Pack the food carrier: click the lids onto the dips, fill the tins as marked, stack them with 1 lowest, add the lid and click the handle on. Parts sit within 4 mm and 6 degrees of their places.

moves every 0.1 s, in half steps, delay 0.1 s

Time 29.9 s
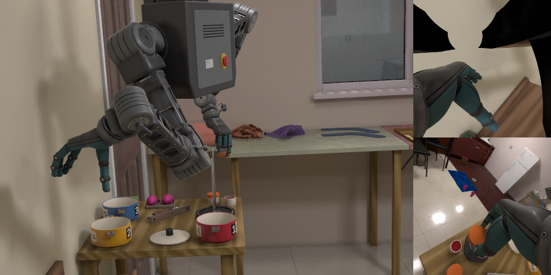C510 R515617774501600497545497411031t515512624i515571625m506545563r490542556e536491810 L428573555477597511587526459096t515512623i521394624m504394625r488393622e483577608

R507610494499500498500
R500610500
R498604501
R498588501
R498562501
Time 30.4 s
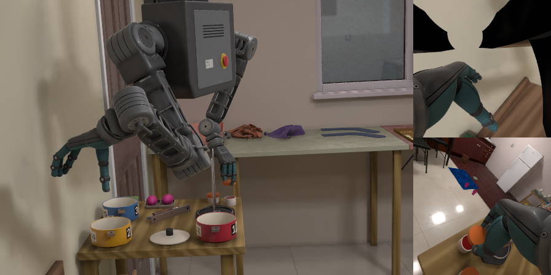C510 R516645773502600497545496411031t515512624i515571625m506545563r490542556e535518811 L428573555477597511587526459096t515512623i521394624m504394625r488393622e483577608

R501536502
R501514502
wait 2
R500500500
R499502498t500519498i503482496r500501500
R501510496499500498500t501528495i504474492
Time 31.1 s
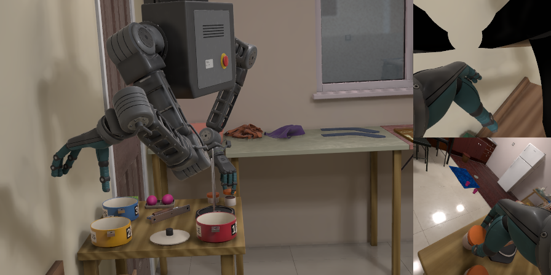C510 R516649774502600497545497411030t515512624i515571625m506545563r490542556e535522810 L428573555477597511587526459096t515512623i521394624m504394625r488393622e483577608

R500518494501500498500t501529495i504473491
R499520496501500498500t502530494i504471490
R499518498t503530494
R500516500
R502516501
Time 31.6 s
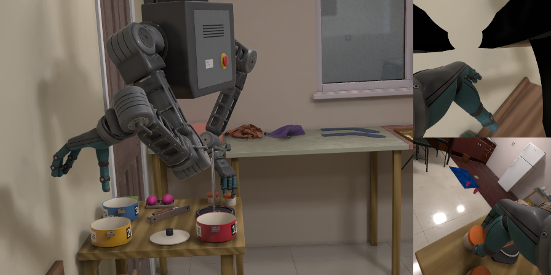C510 R516654773504600498545496411030t514513624i514570625m506545563r490543556e534527809 L428573555477597511587526459096t515512623i521394624m504394625r488393622e483577608

R500516500
R500514500
R500512500
hold
hold
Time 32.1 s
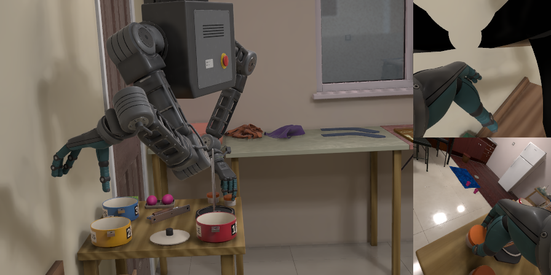C510 R516656773504600498545496411030t514513624i514570625m506545563r490543556e534528809 L428573555477597511587526459096t515512623i521394624m504394625r488393622e483577608

R500502500
R500492500
R500478500
R502460499
R502432499
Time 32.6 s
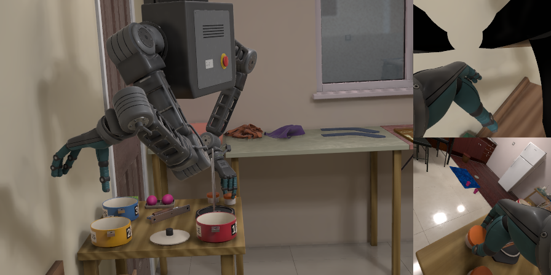C510 R516651773504600498545496411030t514512624i514570625m506545563r490543556e534524810 L428573555477597511587526459096t515512623i521394624m504394625r488393622e483577608

R500410500
R500396500
R502390499
R502388499
R500388500
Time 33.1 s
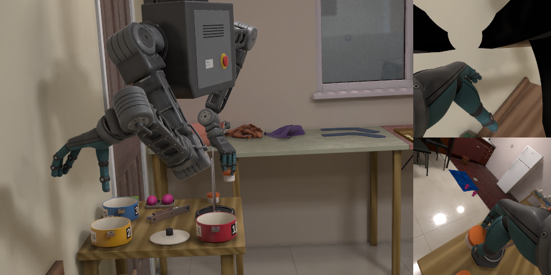C510 R516624773504600498545497411030t514512624i514570625m506545563r490543556e536498812 L428573555477597511587526459096t515512623i521394624m504394625r488393622e483577608

R500390500
R496392499e510394468
R483402498
R468418496498502501500
R460446496498514501500
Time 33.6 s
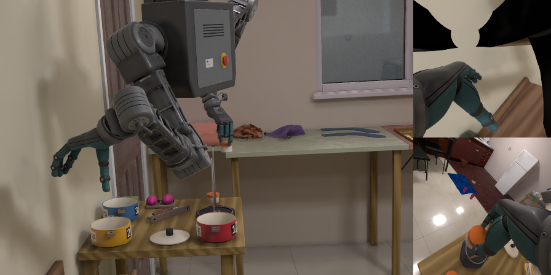C510 R513598772503600498545497411030t514512624i514570625m506545563r490543556e538473804 L428573555477597511587526459096t515512623i521394624m504394625r488393622e483576609

R456472498500528500500
R449494497500536500500
R443506495500538500500
R436518495498538501500
R431526496500538500500
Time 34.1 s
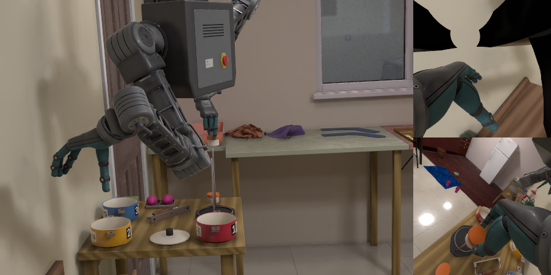C510 R499596771503600497516496401030t514512624i514570625m506545563r490543556e539476805 L428573555477597511587526459096t515512623i521394624m504394625r488393622e483577609

R426532495500538500500
R424534494501538502500
R424536494501538502500
R424534494501538502500
R426534493501538502500
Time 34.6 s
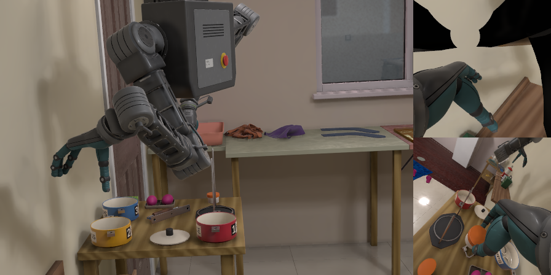C510 R479605770502600496481496402030t514512624i514570625m506545563r490543556e537492810 L428573555477597511587526459096t515512623i521394624m504394625r488393622e483577609

R425534491501538502500
R425536491500540500500
R425534491502540499500
R425534489502538501500
R425534489502538501500
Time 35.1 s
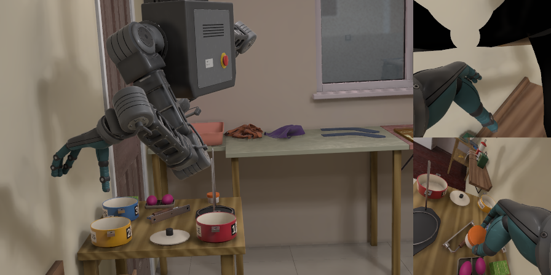C510 R459614768500600497448497414030t514512624i514570625m506545563r490543556e533509813 L428573555477597511587526459096t515512623i521394624m504394625r488393622e483577609

R426536487500540500500
R426534487500540500500
R425534485501540502500
R425534485502540501500
R425534485502540501500
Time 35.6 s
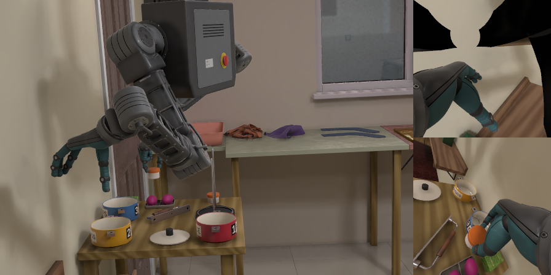C510 R439624764499600497422497438030t514512624i514570625m506545563r490543556e527528811 L428573555477597511587526459096t515512623i521394624m504394625r488393622e483577609

R424534487501540502500
R424534487501540502500
R426534487502540499500
R427534485502540499500e478598442
R430532486501538502500e478594435
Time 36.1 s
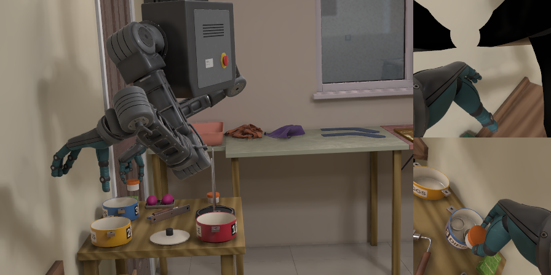C510 R420633760498600498405497469030t514512624i514570625m506545563r490543556e520552801 L428573555477597511587526459096t515512623i521394624m504394625r488393622e483577609

R443526489501530502500
R459518493502522501500
R479510498
R494504500500504500500
hold
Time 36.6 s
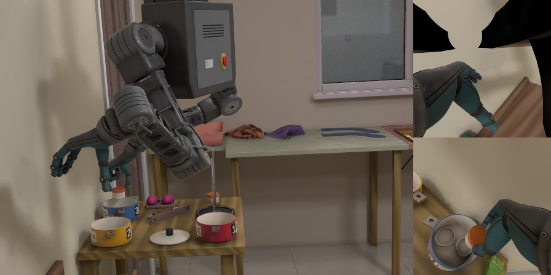C510 R411637758497600499401497485030t514512624i514570625m506545563r490543556e517563792 L428573555477597511587526459096t515512623i521394624m504394625r488393622e483577608

R500498500
hold
hold
R500500500
R500506500
R501522502499498498500
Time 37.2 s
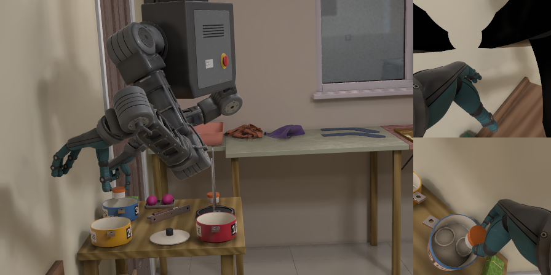C510 R411637758497600498401497485030t514512624i514570625m506545563r490543556e517563792 L428573555477597511587526459096t515512623i521394624m504394625r488393622e483577608

R501540502
R499556502
R500560500
R500546500
R501530502
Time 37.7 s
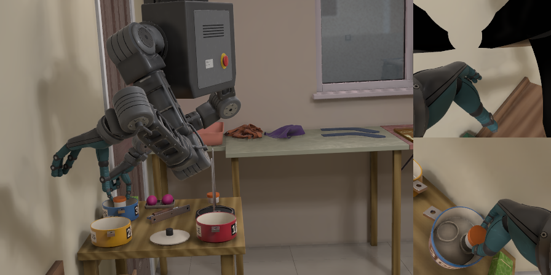C510 R411649758498600498401498484030t514512624i514570625m506545563r490543556e514567788 L428573555477597511587526459096t515512623i521394624m504394625r488393622e483577608

R500522500
R500520500
hold
hold
hold
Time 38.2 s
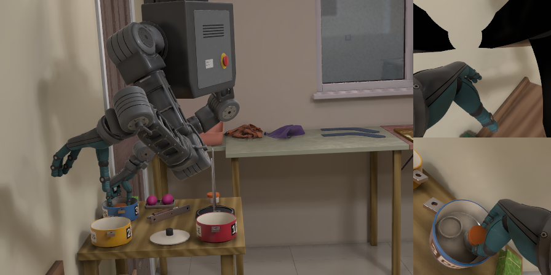C510 R411654758498600498401498484030t514512624i514570625m506545563r490543556e513568787 L428573555477597511587526459096t515512623i521394624m504394625r488393622e483577608

R506500500t502528495i504475492
R509500502t501513499i502488498
Rt500499500i500501500
R502496501500498500500t500497500i500502500
R502482499500490500500t500496500i500504500
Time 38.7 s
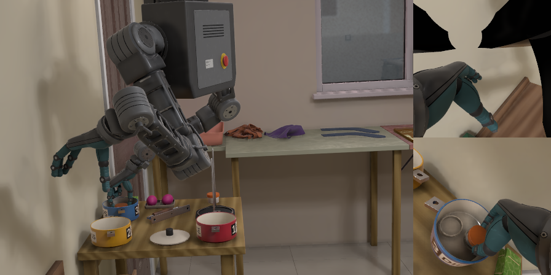C510 R412654759498600498401498484032t514511624i514572626m506545563r490543556e514567787 L428573555477597511587526459096t515512623i521394624m504394625r488393622e483577608

R502462501500480500500
R505446505500472500500
R514440507500464500500t500503500i500504500m500499505r500498504
R525446510498460501500t500505500m500499506r500499505
R535454513498460501500t501506500m500499507r500499505
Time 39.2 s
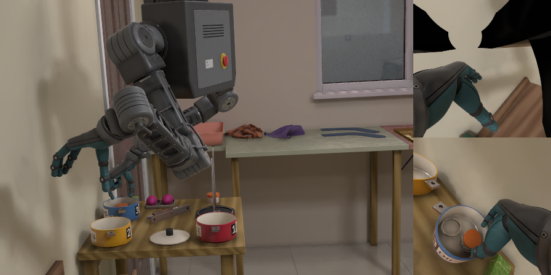C510 R414642759498600498408497462036t514509624i514577626m506544565r490542558e512554801 L428573555477597511587526459096t515512623i521394624m504394625r488393622e483577608

R544464517498460501500i501501500m500500506r500499505
R553474519498460501500m500500505
R565488524498460499500r500499503
R571496526498460499500
R575502525498460501500m500500501
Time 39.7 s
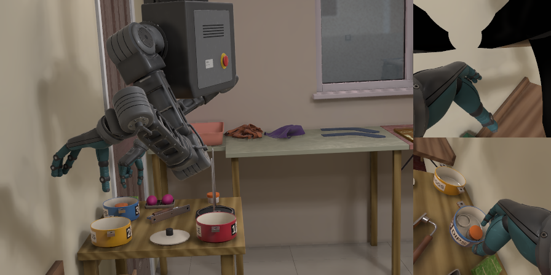C510 R427635765498600496427496432032t515514624i515578626m506543573r490541565e517539809 L428573555477597511587526459096t515512623i521394624m504394625r488393622e483577608

R575504525498460501500r500500501
R575508525498460501500
R575510525498460501500
R575512525500460500500
R575516523501460502500
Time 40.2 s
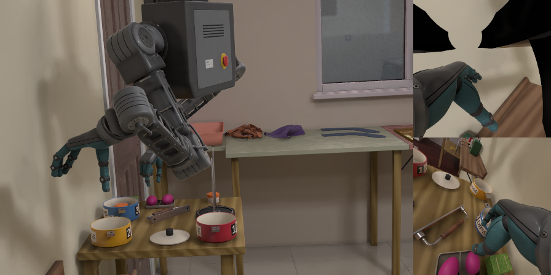C510 R448637772499600495455495411032t515514624i515578626m506543574r490541566e524533811 L428573555477597511587526459096t515512623i521394624m504394625r488393622e483577608

R574518521500460500500
R576520521500460500500
R577520523500460500500
R576520521498460501500
R576522521500460500500
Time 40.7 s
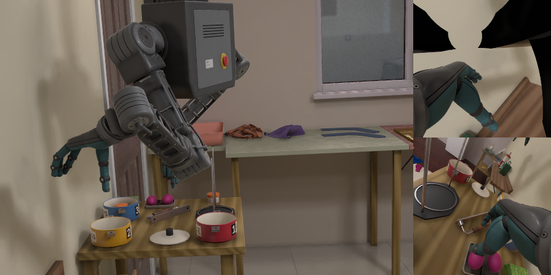C510 R468641777500600495490495401032t515514624i515578626m506543574r490541566e527530811 L428573555477597511587526459096t515512623i521394624m504394625r488393622e483577608

R576522521500460500500
R576520521500460500500
R577520523500460500500
R576520521500462500500
R572520520500462500500
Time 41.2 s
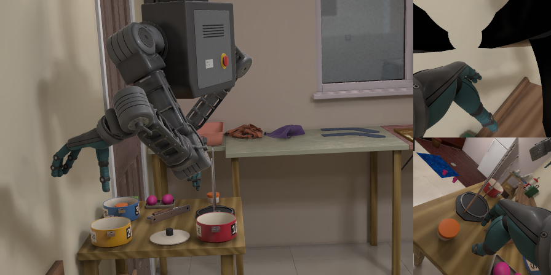C510 R488647783501600494526494404032t515514624i515578626m506543574r490541566e529529810 L428573555477597511587526459096t515512623i521394624m504394625r488393622e483577608

R561516517500468500500
R543512513500478500500
R522506506502488499500
R509502502
hold
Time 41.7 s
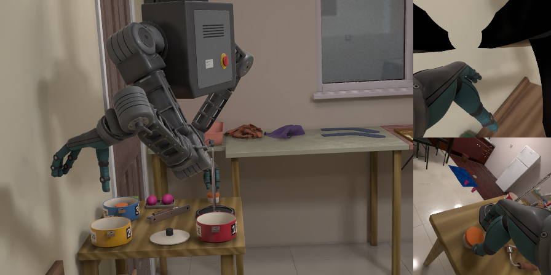C510 R500650786502600495546495411032t515514624i515578626m506543574r490541566e530528810 L428573555477597511587526459096t515512623i521394624m504394625r488393622e483577608

hold
R498512499t500496500i500505500
R497524497
R499530496
R501526498e489518497
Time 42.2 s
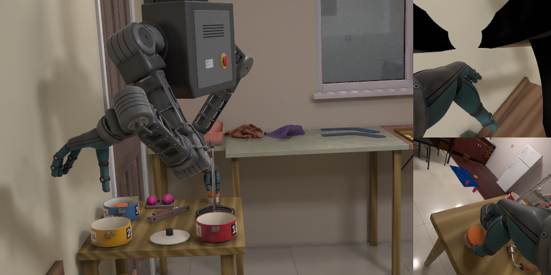C510 R499653786502600495546495411037t515511624i515583626m506543574r490541566e529532809 L428573555477597511587526459096t515512623i521394624m504394625r488393622e483577608

R500514500
R498504501
hold
hold
R500500500t500506500i500495500
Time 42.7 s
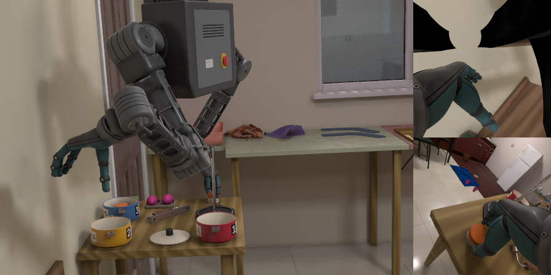C510 R500656785502600495546495411038t515511624i515583626m506543574r490541566e528533809 L428573555477597511587526459096t515512623i521394624m504394625r488393622e483577608

hold
Ri500495500
Rt500504500i500495500
Ri500495500
Rt500502500i500497500
Rt501508499i501493499m500500498r500500498
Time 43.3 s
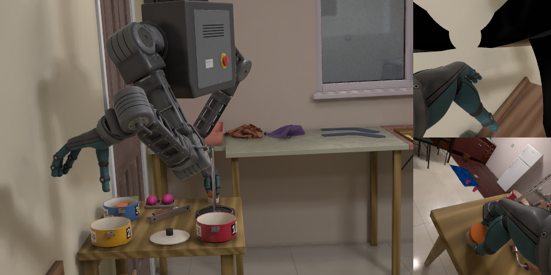C510 R500656785502600495546495411029t515516625i515577626m506543574r490541566e528533809 L428573555477597511587526459096t515512623i521394624m504394625r488393622e483577608

Rt501513498i501487498m500500497r500500497
Rt501514498i501486498m500500497
R500496500t501516497i501484497m500500497r500500497
R498490499500502500500m500500497r500500497
R488484493500510500500m500500497
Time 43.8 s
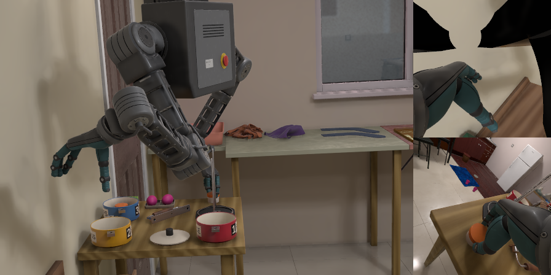C510 R499655785502600495545495411027t515518624i514576625m506543570r490541562e528532809 L428573555477597511587526459096t515512623i521394624m504394625r488393622e483577608

R475476484500520500500m500500497r500500497
R462466475500530500500
R452460469500536500500m500500497r500501497
R449458466500538500500
R449460464498538501500
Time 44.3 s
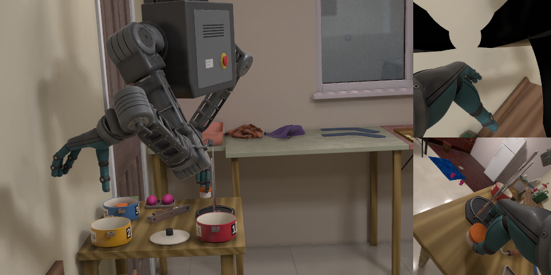C510 R489646779501600495520495402027t515518624i514576625m506543565r490541557e530527811 L428573555477597511587526459096t515512623i521394624m504394625r488393622e483577608

R447462465498538501500m500501498r500501498
R445466467500540500500
R444470468500540500500
R444472468498538501500
R441476466498538501500
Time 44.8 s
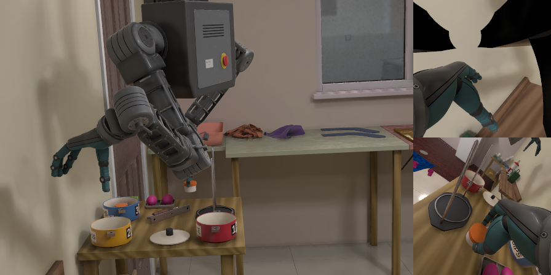C510 R475637770500600495485495401028t515518624i514576625m506544563r490542556e531523811 L428573555477597511587526459096t515512623i521394624m504394625r488393622e483577608

R439480467500540500500
R437486467501540502500
R436488470501538502500
R434492470500538500500
R432496471500540500500
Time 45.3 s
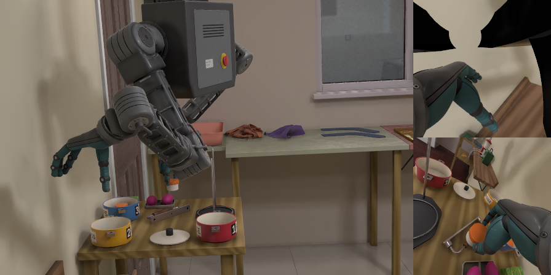C510 R458634762498600496452495413028t515518624i514576625m506544563r490542556e529527811 L428573555477597511587526459096t515512623i521394624m504394625r488393622e483577608

R433500468500540500500t500515497m500501499r500501500
R432500471500540500500
R431500469500540500500
R430498469500540500500
R430498469501540502500
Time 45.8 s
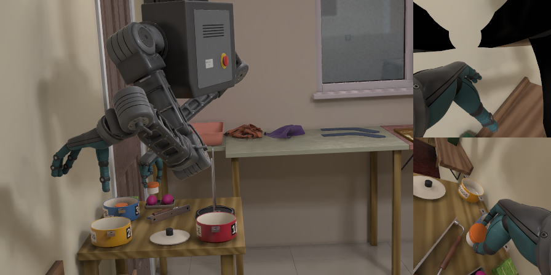C510 R440634754497600496424495435028t514517624i514576625m506545562r490543556e524538808 L428573555477597511587526459096t515512623i521394624m504394625r488393622e483577608

R430500471502540501500
R432500471502540501500
R430500471500542500500
R432500473500542500500
R437502476501540502500
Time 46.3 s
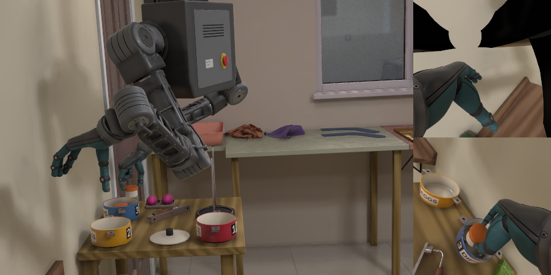C510 R421634746496600498406495466028t514517624i514576625m506545562r490543556e522558795 L428573555477597511587526459096t515512623i521394624m504394625r488393622e483577608

R456514483501534502500
R477524490500526500500
R493518496502514499500
R499508498
hold
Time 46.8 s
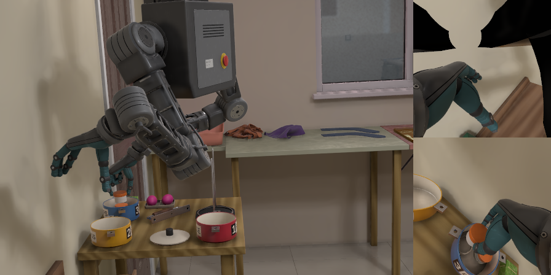C510 R415637743496600499401496485028t514517624i514576625m506545562r490543556e521568784 L428573555477597511587526459096t515512623i521394624m504394625r488393622e483577608

hold
R500502500
R501518502499498502500
R501538502496498501500
R502554499496498501500
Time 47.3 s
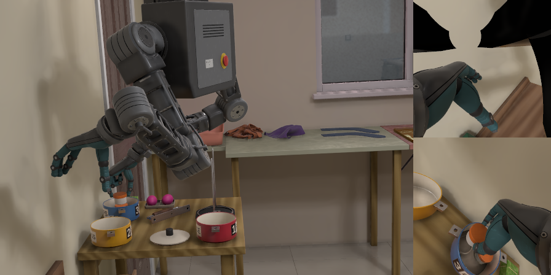C510 R415641744495600498401495484028t514517624i514576625m506545562r490543556e521569784 L428573555477597511587526459096t515512623i521394624m504394625r488393622e483577608

R500558500
R500550500
R500534500
R498524501
R500520500
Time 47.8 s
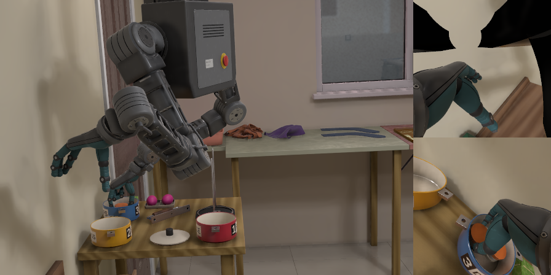C510 R415653743494600497402494483028t514517624i514576625m506545562r490543556e519572780 L428573555477597511587526459096t515512623i521394624m504394625r488393622e483577608

R500512500
hold
hold
Rt501511498i502488498
R500498500t500504500i501496500
Rt500499500i500501500
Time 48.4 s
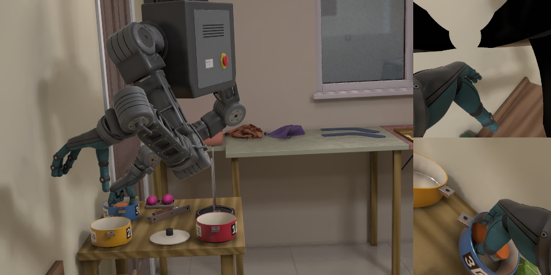C510 R415654743494600497402494483029t514517624i515576626m506545562r490543556e519572780 L428573555477597511587526459096t515512623i521394624m504394625r488393622e483577608

R500496500t500497500i499503500
R501482502t500498500
R501464504i500501500
R508452512499496498500t501500500i500501500m500499502r500499502
R514452521499490498500m500498507r500498506
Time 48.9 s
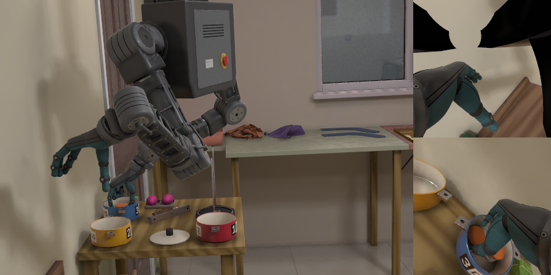C510 R416648744495600497402494483033t514514624i514579626m506545563r490543556e520569783 L428573555477597511587526459096t515512623i521394624m504394625r488393622e483577608

R515462525498478499500i501500500m500498507r500497507
R515476525497468497500m500499507r500498506
R514486527496462495500m500500505r500499504
R517492531496460495500r500500503
R520496536496460495500m500501502
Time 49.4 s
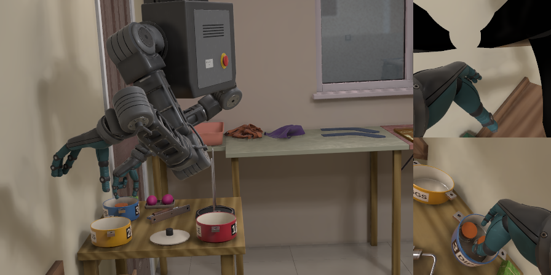C510 R420641751499600494410496456032t515514624i515579626m506543573r490540565e515555800 L428573555477597511587526459096t515512623i521394624m504394625r488393622e483577608

R523500537496462495500
R523498537496462495500m500500501
R522498535496462495500
R522498535495460495500
R522498534495460497500
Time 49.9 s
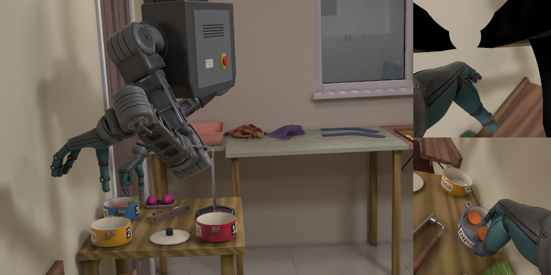C510 R426641761505600493430498429032t515514624i515579626m506543574r490540566e510545808 L428573555477597511587526459096t515512623i521394624m504394625r488393622e483577608

R520498534495460497500
R520498534497462497500
R520498534497462497500
R520498536496462495500e480496503
R521498538496460495500
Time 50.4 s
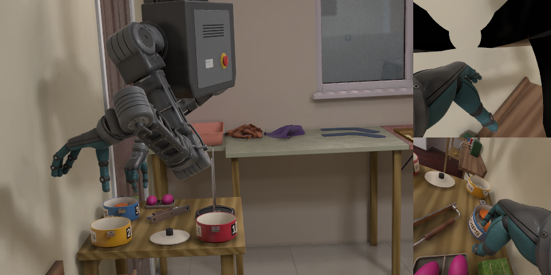C510 R432641771511599492459497409032t515514624i515579626m506543574r490540566e507545808 L428573555477597511587526459096t515512623i521394624m504394625r488393622e483577608

R519498538499460496500
R522502534499462496500
R519506532496464495500
R516514529497466497500
R513522525499472496500
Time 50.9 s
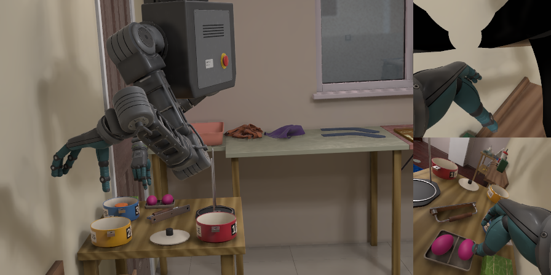C510 R437642780516599494491495400032t515514624i515579626m506543574r490540566e500546807 L428573555477597511587526459096t515512623i521394624m504394625r488393622e483577608

R511532516501484498500
R505534509
R503524503
R500508500500500500500
hold
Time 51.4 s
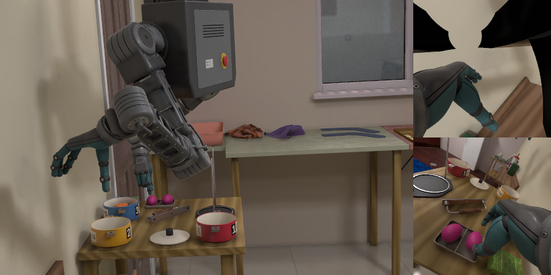C510 R439648782517598495499495400032t515514624i515579626m506543574r490540566e497549805 L428573555477597511587526459096t515512623i521394624m504394625r488393622e483577608

hold
R500514500502504499500t500494500i500507500
R498526501501506498500
R498534499501506498500
R498534499
R500532500
